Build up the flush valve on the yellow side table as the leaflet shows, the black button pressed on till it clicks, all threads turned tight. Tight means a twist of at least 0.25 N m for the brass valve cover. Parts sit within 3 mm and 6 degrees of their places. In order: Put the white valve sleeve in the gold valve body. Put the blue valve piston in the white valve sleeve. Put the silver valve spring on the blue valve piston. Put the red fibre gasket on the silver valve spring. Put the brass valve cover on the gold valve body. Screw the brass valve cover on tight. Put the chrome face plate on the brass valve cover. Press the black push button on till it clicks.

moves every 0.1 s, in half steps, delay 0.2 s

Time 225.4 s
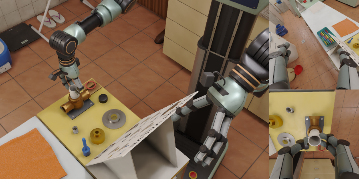C550 R442728445500600500427500569028t500477645i512522646m488522646e491665507 L530637335437566459476534591126t500575645i512426647m488426647e591662401

R502508501
R502508501
R503508499
R503508499
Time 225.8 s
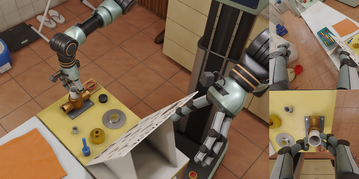C550 R442731445500600500427500569028t500477645i512522646m488522646e492666507 L530637335437566459476534591126t500575645i512426647m488426647e591662401

R502508501
R503510502
R503510502
R502510501
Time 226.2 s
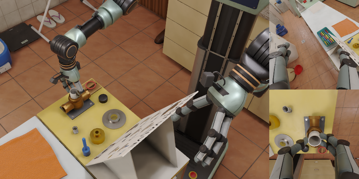C550 R442733445500600500427500569028t500477645i512522646m488522646e492666506 L530637335437566459476534591126t500575645i512426647m488426647e591662401

R503506499
hold
hold
Rt500510497i500493498m500492498
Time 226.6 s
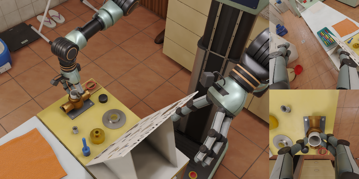C550 R442735445500600500427500569028t500477645i512522646m488522646e493666505 L530637335437566459476534591126t500575645i512426647m488426647e591662401

Rt500503499i500498499m500497499
R502494501t500499500i500501500m500501500
R503492499499500502500t500498500i500502500m500502500
R506480494495500504500t500497500i500503500m500503500
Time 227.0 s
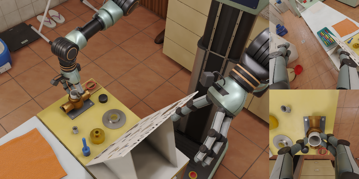C550 R442735445500600500427500569030t500476645i512523646m488523647e493666505 L530637335437566459476534591126t500575645i512426647m488426647e591662401

R510468485491498506500t500496500i500504500m500504500
R514460464485498509500t500495500i500505500m500504500
R522462440480496513500m500503499
R529470426479496515500i500502500m500502500
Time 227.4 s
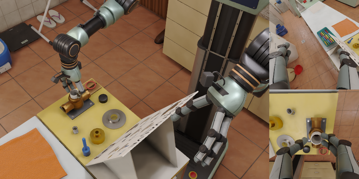C550 R442731442497600495427501568037t500472645i512526646m488528647e493666508 L530637335437566459476534591126t500575645i512426647m488426647e591662401

R531478415476496515500
R529484412475496517500
R530488410474494519500m500499500
R532490411475494517500
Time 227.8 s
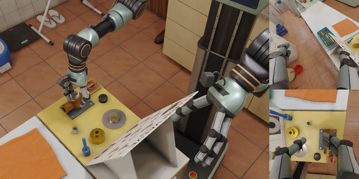C550 R448725425487597478425504565043t500470645i512529647m488530647e500670504 L530637335437566459476534591126t500575645i512426647m488426647e591662401

R534494412475496517500
R530496417476496518500
R528498425480496516500
R524498434482498512500
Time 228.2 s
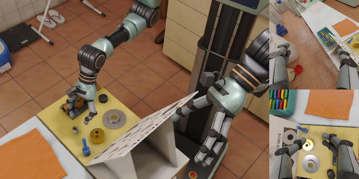C550 R454723405476589461422506562043t500470645i512529647m488529647e513673494 L530637335437566459476534591126t500575645i512426647m488426647e591662401

R519498448486498510500
R513498461491498506500
R509498475496500502500
R506498487
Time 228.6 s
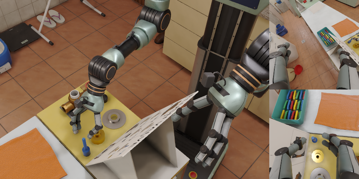C550 R458723391469581451420506559042t500470645i512529647m488529647e521673486 L530637335437566459476534591126t500575645i512426647m488426647e591662401

hold
hold
hold
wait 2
R498500503
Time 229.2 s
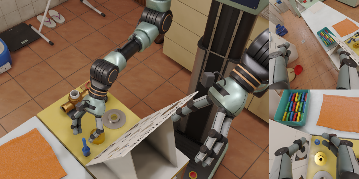C550 R459723389469581450420506559042t500470645i512529647m488529647e523673484 L530637335437566459476534591126t500575645i512426647m488426647e591662401

hold
hold
hold
R502498501504500498500t500508500i500492500m500491500
R502502501510500495500t500501500i500499500m500499500
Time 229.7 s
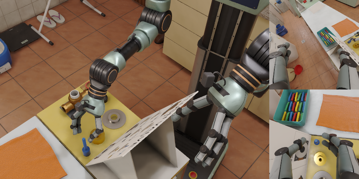C550 R458724389469581450420506559042t500470645i512529647m488529647e522673484 L530637335437566459476534591126t500575645i512426647m488426647e591662401

R500506500514500493500t500506499i500495499m500495499
R498508499515500491500t500505500i500495500m500495500
R500508500517500489500t500505500i500495500m500495500
R500508500517500489500t500504500m500496500
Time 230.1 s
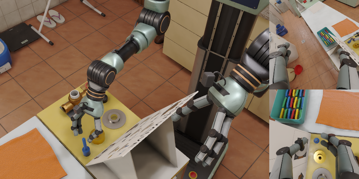C550 R459725389472586456420505560034t500474645i512525646m488525646e521672481 L530637335437566459476534591126t500575645i512426647m488426647e591662401

R500506500515500491500t500501500m500499500
R500506500515500491500t500505499i500496499m500496499
R500506500517500489500t500502500i500497500m500497500
R500508500517500489500t500503499i500497499m500497499
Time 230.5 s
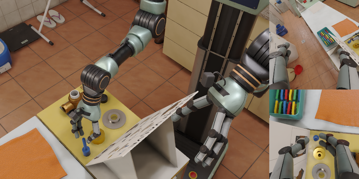C550 R458727389479592467420504560025t500478645i512521646m488521646e516670475 L530637335437566459476534591126t500575645i512426647m488426647e591662401

R498508499515500491500t500500501i500499501m500499501
R500508500515500491500t500503499i500498499m500498499
R500506500515500491500t500500501i500500501m500500501
R500506500517500489500
